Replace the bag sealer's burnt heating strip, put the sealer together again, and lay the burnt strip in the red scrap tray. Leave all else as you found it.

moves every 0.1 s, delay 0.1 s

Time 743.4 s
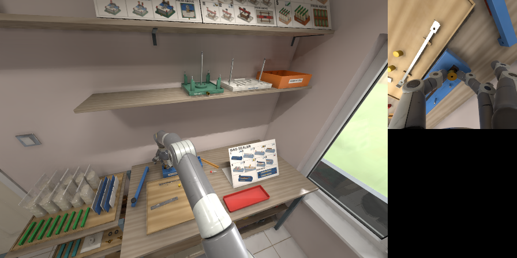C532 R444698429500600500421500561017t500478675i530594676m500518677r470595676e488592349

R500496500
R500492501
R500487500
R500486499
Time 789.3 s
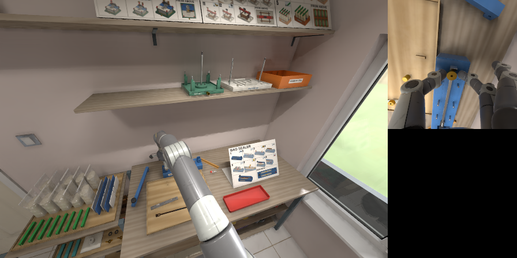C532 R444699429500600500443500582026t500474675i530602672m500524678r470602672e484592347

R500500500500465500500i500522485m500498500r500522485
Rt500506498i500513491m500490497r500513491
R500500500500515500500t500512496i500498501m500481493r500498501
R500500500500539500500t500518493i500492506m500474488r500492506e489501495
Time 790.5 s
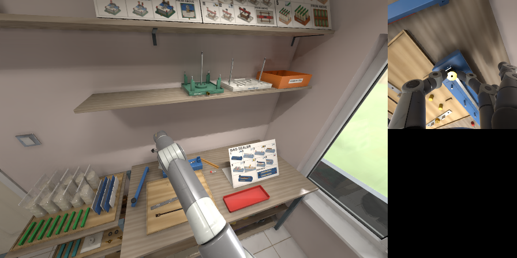C532 R444699429500600500530500595020t500476675i530609668m500520677r470609669e478593344

R500500500500452500500
R501500500500448500500
R501500500500449500500
R501500500500449500500t500501499
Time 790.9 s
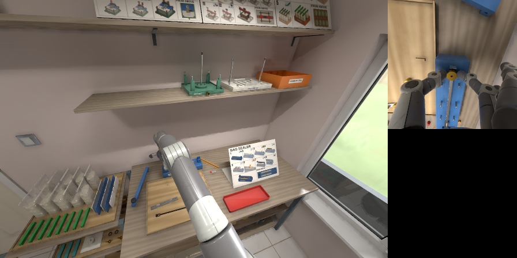C532 R444699429500600500459500591022t500475675i530612667m500520677r470612667e482592346

R500500500500458500500t500500501i500513490r500513490
R500500500500479500500t500507498i500509494m500489496r500509494
R500500500500504500500t500514496i500499501m500479492r500499501
R500500500500530500500t500517494i500492506m500477490
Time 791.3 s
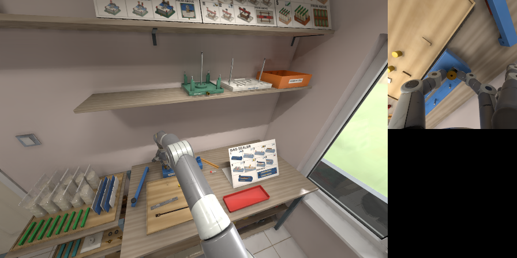C532 R444699429500600500424500565019t500476675i530620661m500518676r470620662e485592347

R500500500500546500500t500512496i500492506m500483494r500492506
R500499500500551500500t500512496i500492505m500482493r500496503
R500499500500552500500t500514495i500492505m500480492r500498501
R500500500500551500500i500492505m500479492
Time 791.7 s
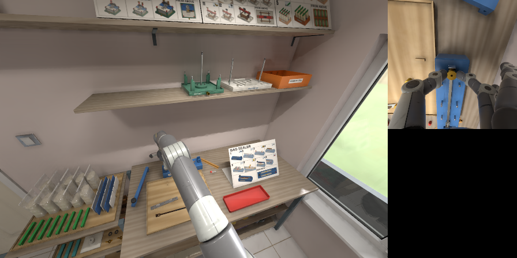C532 R444699429500600500480500598018t500477675i530610668m500518676r470609670e482592346

R499500499500546500500t500510497i500496503m500485495
R499500499500526500500t500503499i500502499m500496499
R499500500500502500500t500499500i500505497m500501500r500498502
R499500500500475501500t500498500
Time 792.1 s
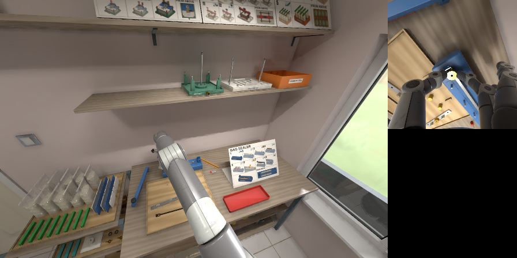C532 R444699429501600500530500596020t500476675i530608670m500519677r470608670e479593344

R500500500500455500500r500499501
R501499500500449500500r500501499
R500500500500449500500m500499499
R501500500500449500500
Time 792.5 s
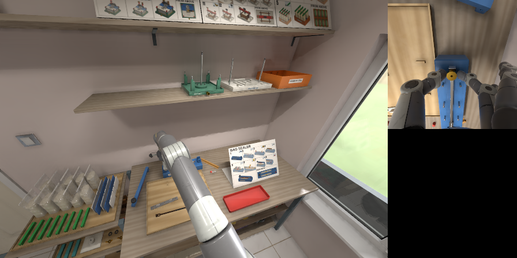C532 R443699429500600500467500594023t500474675i530610669m500520677r470607671e482592346

R501500500500451500500t500499500i500515488m500500501r500516488
R501500500500470500500t500505499i500513490m500493499r500519485
R500500500500493500500t500512496i500503497m500482494r500514490
R500500500500520500500t500518493i500492506m500473488r500502498
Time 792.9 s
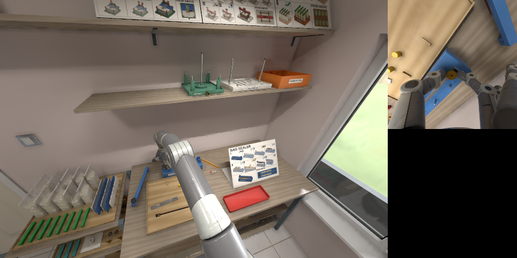C532 R444699429500600500421500561021t500475675i530621660m500519677r470616665e486592347

R500500500500542500500t500516494i500492506m500476489r500496503
R500500500500551500500i500492505m500478490r500493505
R500499499500551500500t500514496i500492505m500480492r500492505
R500499499500551500500t500513496i500492505m500481492r500492505
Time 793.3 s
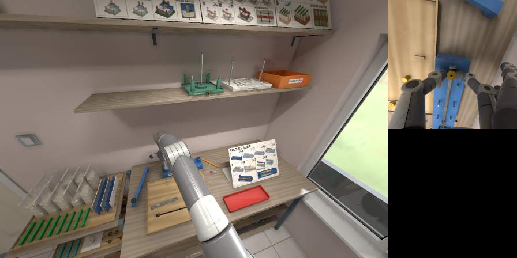C532 R444699429500600500472500596018t500476675i530610667m500517677r470613667e483592346

R499499499500550500500t500511496i500493504m500483493r500493504
R499500499500535500500t500505498i500499500m500492497r500500501
Rt500499500i500505497m500499500r500505497
R499500500500485500500t500498500m500501500
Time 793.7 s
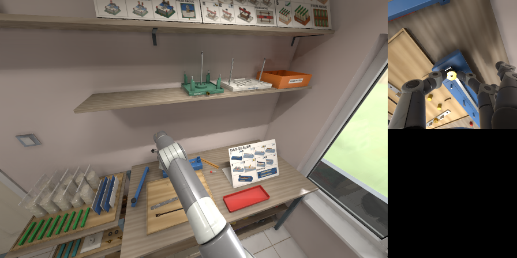C532 R444699429500600500532500595019t500477675i530604671m500519677r470608670e479593344

R500500500500462500500t500498500i500504498r500504497
R500500500500466500500r500505497
R501499500500485500500
Rr500504497
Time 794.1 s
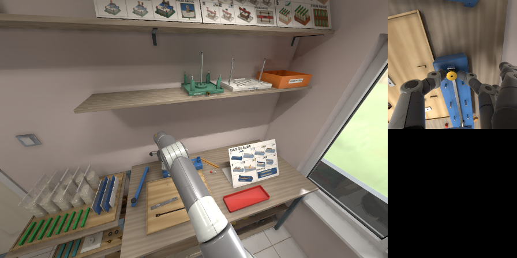C532 R443699429500600501492499600023t500474675i530610668m500520678r470611668e481592345

R500500500r500499500
R500500500500500500500m500498499r500499500
R500500500500484500500
R500500500500463500500t500501499
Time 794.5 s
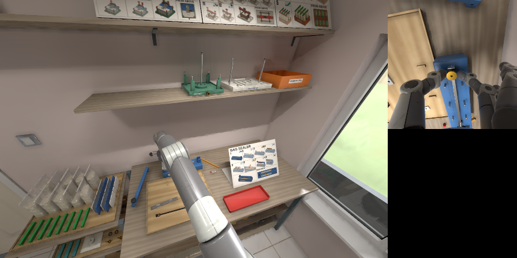C532 R444699429500600501488499599023t500474675i530610668m500520677r470611668e481592345

R501500500500452500500
R501500500500450500500
R500500500500462500500t500501500i500514489m500497499r500513490
R500500500500483500500t500509498i500509494m500486495r500507495
